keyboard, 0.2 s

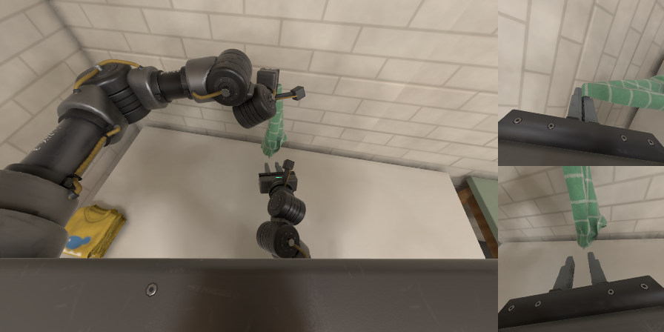R 80 549 352, -7 45 89, 100 0 8, 26. L 76 336 507, 31 33 89, -2 94 -34, 2. Base. Head 0 57. Camera 1572, 0 84 54, 100 0 0

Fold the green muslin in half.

R> d2 f5 w9 k1 e1 L> x2
